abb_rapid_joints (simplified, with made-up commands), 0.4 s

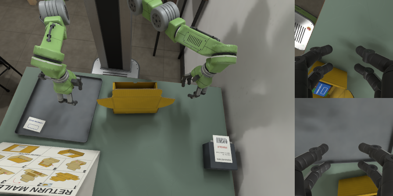R joints -18 0 81 31 60 -147 -98, 526 -50 115, -1 0 -100, -100 7 1, 52, tips 19 -34 147, 18 34 147, -18 34 147, -18 -34 147. L joints 41 1 89 18 127 149 -68, 442 473 124, 2 -14 -99, 86 51 -6, 39, tips 18 28 147, 18 -28 147, -18 -28 147, -18 28 146. Torso joints 676. Base. Camera 825 229 808, -41 6 -91, -7 99 10
T_ROB_R: MoveAbsJ [-18.1,0.3,81.3,30.6,59.8,-147.3,-98.5], v10, fine, tool0;
T_ROB_R: g_MoveTo 51.6;
T_ROB_R: Set_thumb [18.5,-34.1,146.7];
T_ROB_R: Set_index [18.4,33.5,146.8];
T_ROB_R: Set_middle [-18.4,34.0,146.8];
T_ROB_R: Set_ring [-18.4,-34.0,146.9];
T_ROB_L: MoveAbsJ [41.1,1.0,89.2,18.5,126.9,148.6,-68.1], v10, fine, tool0;
T_ROB_L: g_MoveTo 39.4;
T_ROB_L: Set_thumb [18.2,27.8,146.8];
T_ROB_L: Set_index [18.4,-27.6,146.8];
T_ROB_L: Set_middle [-18.4,-27.9,146.5];
T_ROB_L: Set_ring [-18.4,28.0,146.4];
Set_torso [675.7];
Set_base [0.0,0.0,0.0];

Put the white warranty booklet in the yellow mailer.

T_ROB_R: MoveAbsJ [-5.0,15.7,65.5,28.9,55.8,-142.7,-110.8], v400, fine, tool0;
T_ROB_R: g_MoveTo 51.8;
T_ROB_R: Set_thumb [18.5,-34.5,147.0];
T_ROB_R: Set_index [18.4,34.1,147.1];
T_ROB_R: Set_middle [-18.4,34.6,147.1];
T_ROB_R: Set_ring [-18.4,-34.3,146.9];
T_ROB_L: MoveAbsJ [41.2,0.9,89.3,18.5,126.8,148.6,-68.2], v10, fine, tool0;
T_ROB_L: g_MoveTo 40.0;
T_ROB_L: Set_thumb [18.2,27.7,147.0];
T_ROB_L: Set_index [18.4,-28.2,147.1];
T_ROB_L: Set_middle [-18.4,-27.8,146.6];
T_ROB_L: Set_ring [-18.4,28.0,146.3];
Set_base [0.1,-0.1,0.0];
